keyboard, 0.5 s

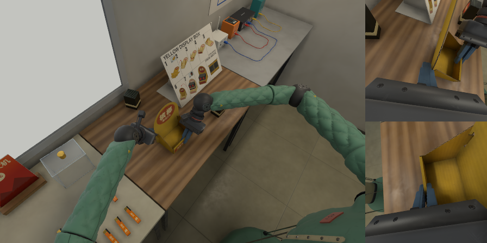R 61 869 511, -35 82 -45, -79 0 61, 6. L -85 810 520, 38 71 60, 85 0 -53, 0. Base. Camera 899, 5 81 58, 100 -6 0

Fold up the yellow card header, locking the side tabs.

R> x6 L> a2 r14 s21 e2
